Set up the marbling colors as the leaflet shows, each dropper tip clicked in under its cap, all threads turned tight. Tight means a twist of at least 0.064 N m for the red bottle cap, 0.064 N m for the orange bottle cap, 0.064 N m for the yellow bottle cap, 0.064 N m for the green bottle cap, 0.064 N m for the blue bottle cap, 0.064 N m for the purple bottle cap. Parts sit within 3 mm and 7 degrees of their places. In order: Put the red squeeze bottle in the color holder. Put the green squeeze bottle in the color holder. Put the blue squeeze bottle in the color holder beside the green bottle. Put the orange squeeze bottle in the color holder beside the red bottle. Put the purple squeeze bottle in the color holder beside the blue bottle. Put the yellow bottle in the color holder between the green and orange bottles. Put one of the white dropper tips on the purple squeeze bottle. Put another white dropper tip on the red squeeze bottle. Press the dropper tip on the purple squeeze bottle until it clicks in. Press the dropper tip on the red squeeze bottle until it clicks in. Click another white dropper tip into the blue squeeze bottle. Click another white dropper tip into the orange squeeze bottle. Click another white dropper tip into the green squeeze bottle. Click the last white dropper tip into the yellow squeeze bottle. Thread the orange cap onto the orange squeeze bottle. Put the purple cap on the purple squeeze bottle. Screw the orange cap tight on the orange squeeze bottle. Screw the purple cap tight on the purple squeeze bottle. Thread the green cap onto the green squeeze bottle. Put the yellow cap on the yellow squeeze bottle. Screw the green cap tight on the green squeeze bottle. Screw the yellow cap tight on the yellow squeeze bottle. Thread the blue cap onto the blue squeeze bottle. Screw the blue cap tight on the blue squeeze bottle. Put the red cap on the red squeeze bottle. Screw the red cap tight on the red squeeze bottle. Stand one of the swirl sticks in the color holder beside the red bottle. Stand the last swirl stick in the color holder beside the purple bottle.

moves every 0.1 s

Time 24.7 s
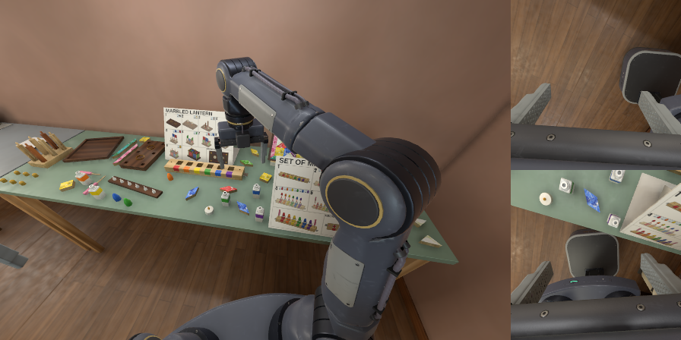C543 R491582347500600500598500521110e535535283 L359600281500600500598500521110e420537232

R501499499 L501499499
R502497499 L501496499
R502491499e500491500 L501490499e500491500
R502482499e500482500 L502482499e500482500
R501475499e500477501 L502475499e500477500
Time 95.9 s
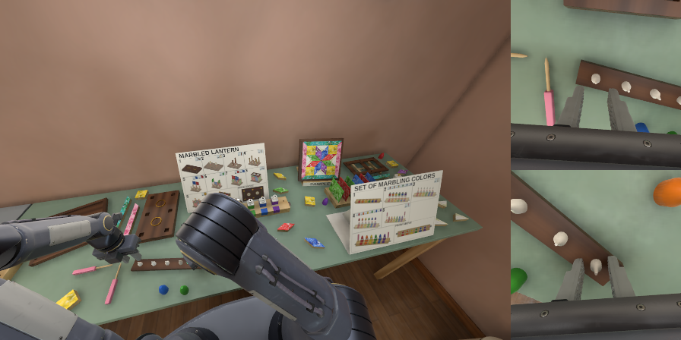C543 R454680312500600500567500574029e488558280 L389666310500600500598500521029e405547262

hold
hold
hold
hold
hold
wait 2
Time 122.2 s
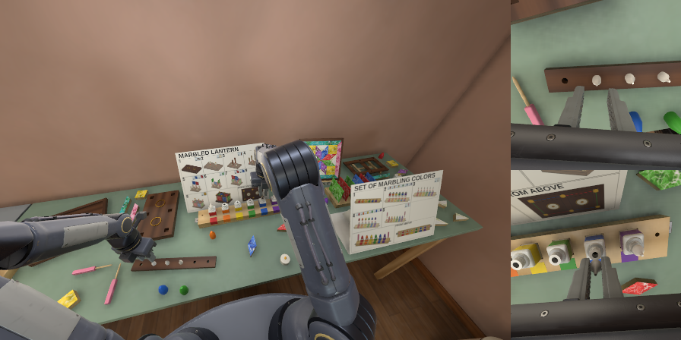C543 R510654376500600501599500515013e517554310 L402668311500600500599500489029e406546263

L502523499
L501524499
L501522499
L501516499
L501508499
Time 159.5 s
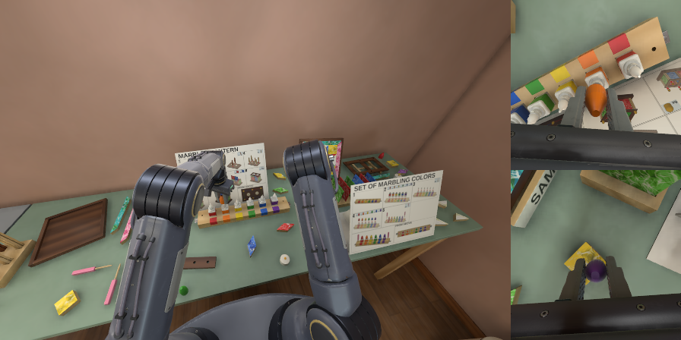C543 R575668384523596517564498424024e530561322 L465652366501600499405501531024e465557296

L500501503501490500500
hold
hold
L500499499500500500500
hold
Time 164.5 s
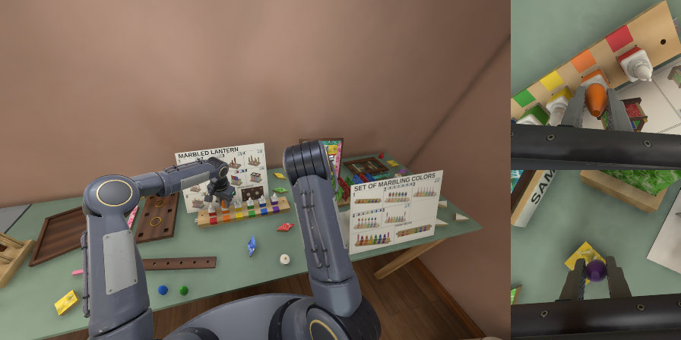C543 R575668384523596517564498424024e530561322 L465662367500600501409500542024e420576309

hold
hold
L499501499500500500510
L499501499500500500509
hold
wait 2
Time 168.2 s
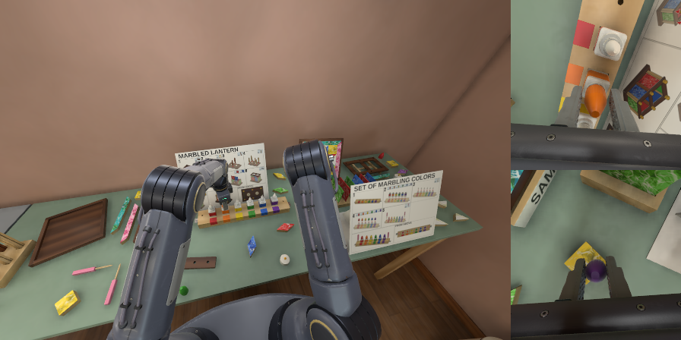C543 R575668384523596517564498424024e530561323 L465663367500600500452500588033e463561301

L499499499500443500500
L499499499500446500487
L500499499500467500500
L500500498500487500500
hold
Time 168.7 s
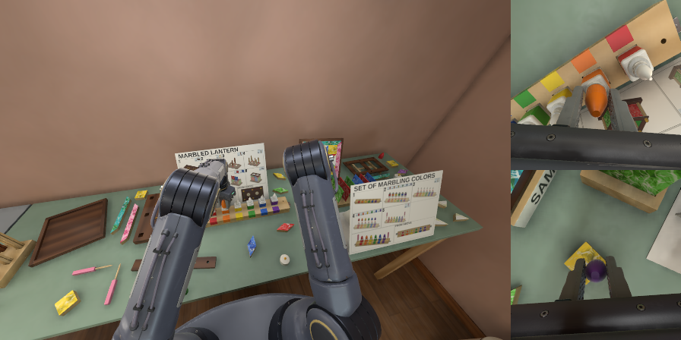C543 R575668384523596517564498424024e529561323 L465663367500600500410500543025e470563300

hold
L499499499
hold
L499499499500500500494
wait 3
L499499499500525500500
L499499499500549500500
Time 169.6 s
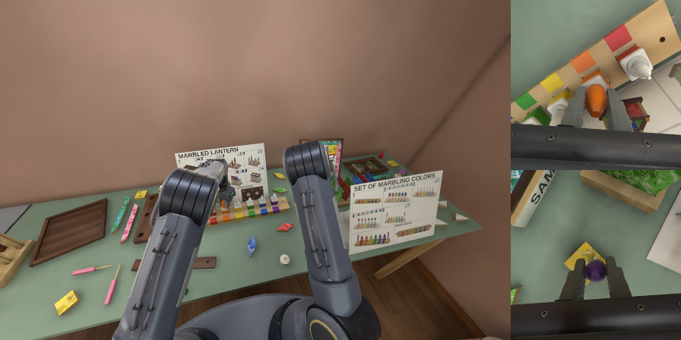C543 R575668384523596517564498424024e529561323 L465663367500600500416500554024e469563300

L499499499501560499500
L499500499501560499500
L500499499500561500500
L500499499500560500500
L499499499501560500500
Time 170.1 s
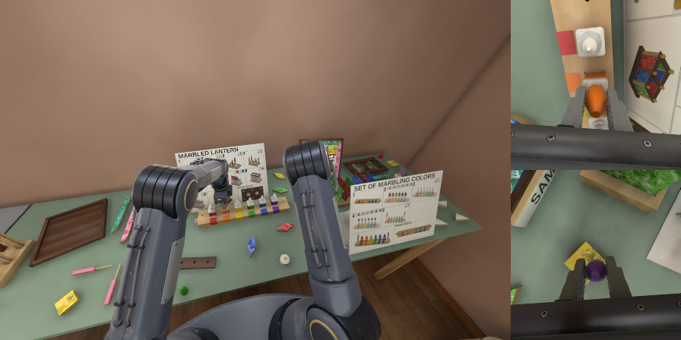C543 R575668384523596517564498424024e530561323 L465663367500600499509501600024e458561302

L499500499501561499500
L499500499500561500500
L500499499500560500500
L500499499500560500500
L499499499500559500500
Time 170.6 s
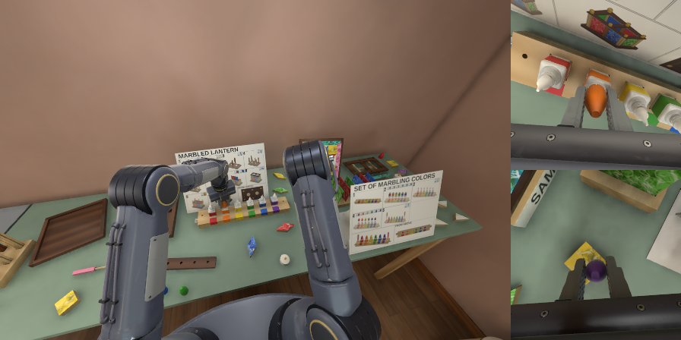C543 R575668384523596517564498424024e530561323 L465663367500600500593500536024e448561303

L499500499500559499500
L499500499500560499500
L500499499501560500500
L500499498501560500500
L500499498500561500500
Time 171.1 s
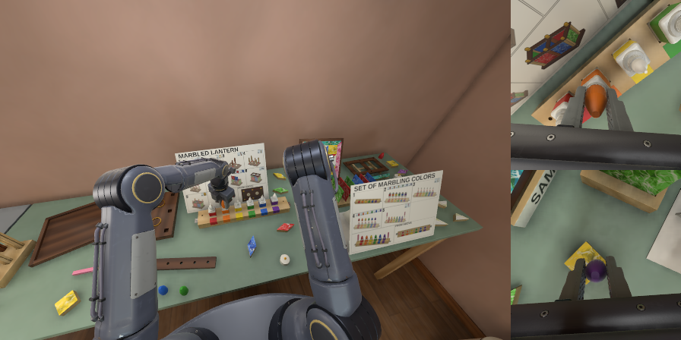C543 R575668384523596517564498424024e530561323 L465663367500600500575500434024e438564305

L499500499500561500500
L499500499500561500500
L499500499500560500500
L500500498500561500500
L500500498500560500500
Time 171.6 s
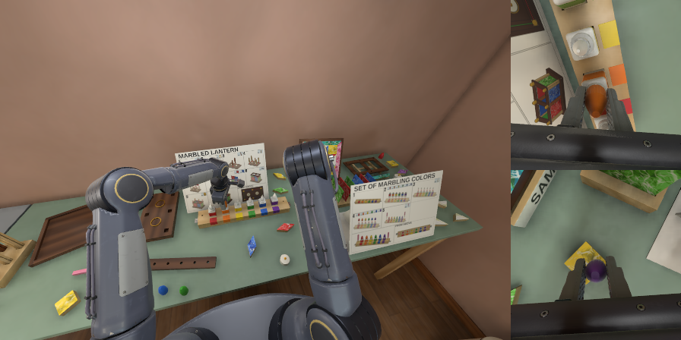C543 R575668384523596517564498424024e530561322 L465663367500600500475500403024e430568307

L499500498500560500500
L499499499500559500500
L499499499500553500500
L499499499500544500500
L499500499500533500500e491510503
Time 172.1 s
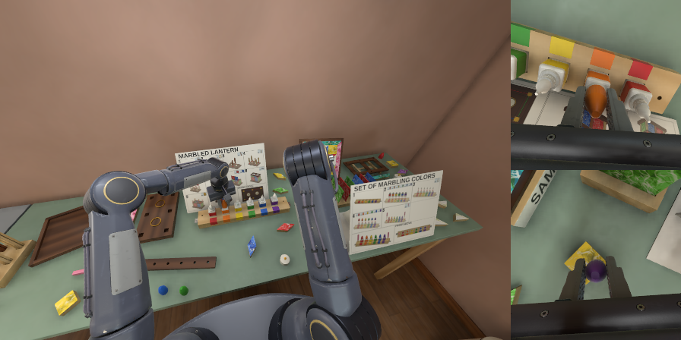C543 R575668384523596517564498424024e530561322 L465663367500600500405500468024e424573308

L499500499500524500500
L499500499500520500500
L499499499501518500500
L499499499501514500500
L499499499500509501500
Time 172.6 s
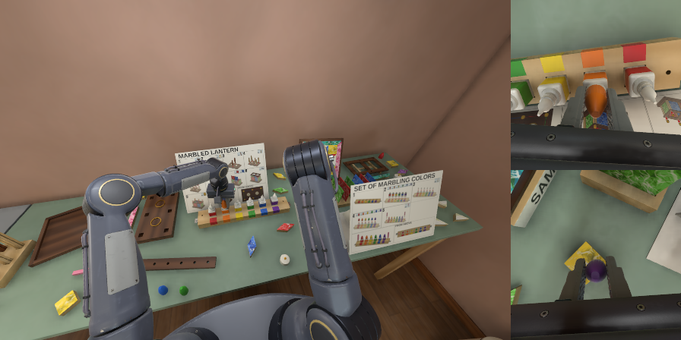C543 R575668384523596517564498424024e530561322 L465663367501600500400501503024e421575308

L500499499500498500500
hold
hold
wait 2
L500499499500500500516
hold
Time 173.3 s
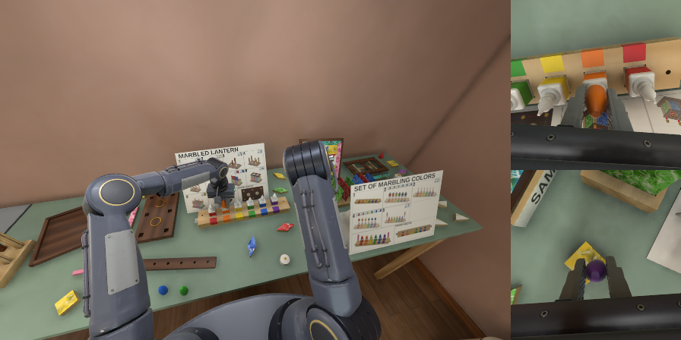C543 R575668384523596517564498424024e530561322 L465663367501600500400501502024e421575308

hold
hold
hold
hold
R489492497500495501500 L499488498
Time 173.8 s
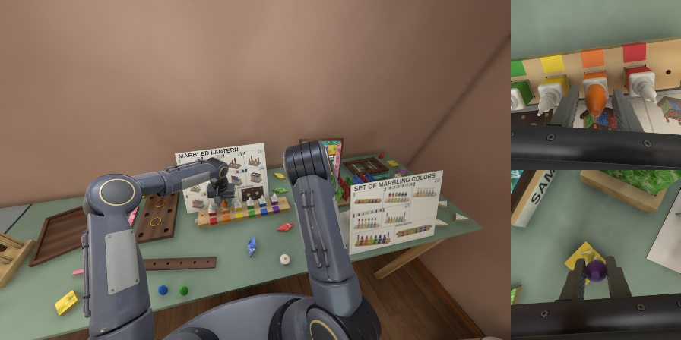C543 R575668384523596517565498424024e530561322 L465663367501600500400501502040e421575308

R477485496499488501500 L499477497
R464477494499481502500 L500471489500499500500
R456475494498477502500 L500474478500497500500
R450474495499474502500 L497480464500492500500
R449476496499473502500 L493488453500486500500
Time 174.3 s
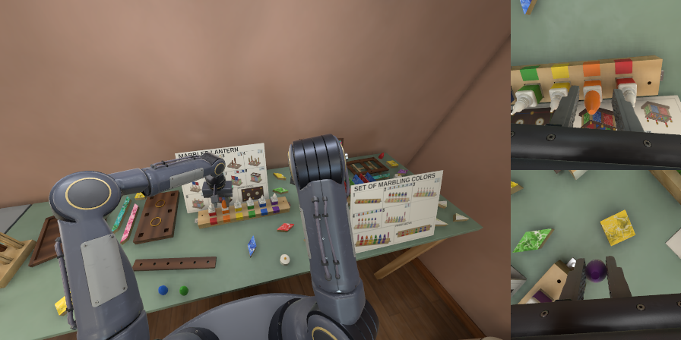C543 R554656382512597522589500454024e529551311 L464651356501600500400501493040e419566301

R451480498501473502500 L484497447500478500500
R458485498501473502500 L477503448499471500500
R463490498502473502500 L475505452499470500500
R467494499503472502500 L477505456499474500500
R472498498504473501500 L483503466500482500500
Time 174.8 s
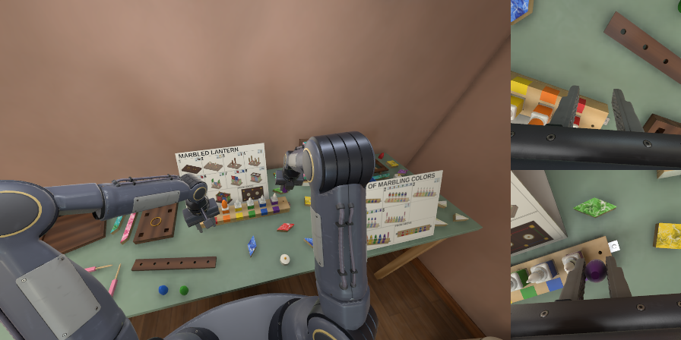C543 R533650382497596528600503503024e534545304 L453653332501600500414501449040e412552282

R475500498505473500500 L488502476499488500500
R479501498505475500500 L495501488
R482501498505477500500
R487501498505482500500 L500500499500500500500
R492501498504488500500
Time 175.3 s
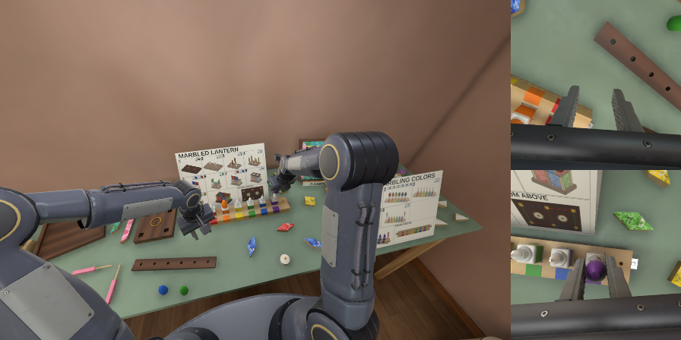C543 R524651381485593533591500541024e542544304 L451653328501600500418501443040e411550277

R496500498502494501500
hold
R500500499500500500500
hold
R500500499
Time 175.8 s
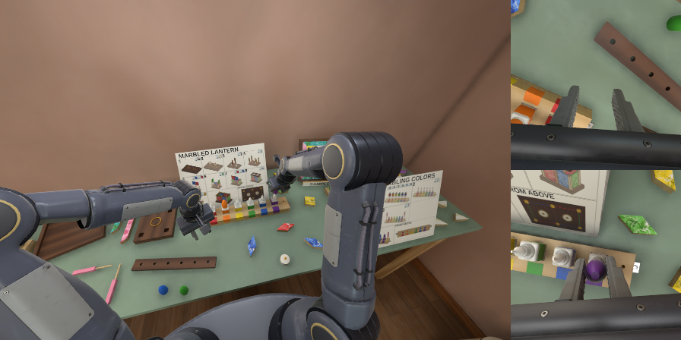C543 R523652381484593533589500545024e544544304 L451653328501600500418501443040e411550277

R500506499
R499513499
R499516499
R500513499
R500509499
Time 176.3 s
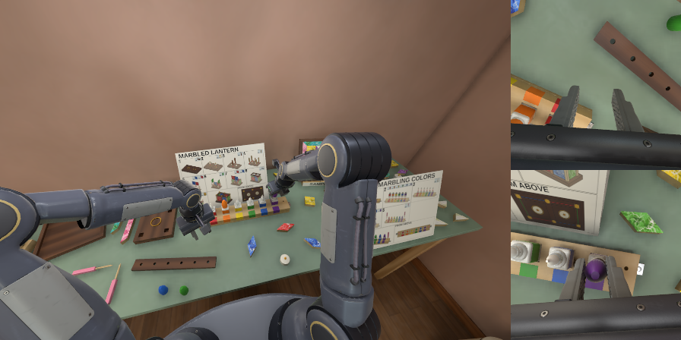C543 R523658381484593533589500545024e543547308 L451653328501600500418501443040e411550277

R500506499
R500505499
R500505499
R500504499
R500506499
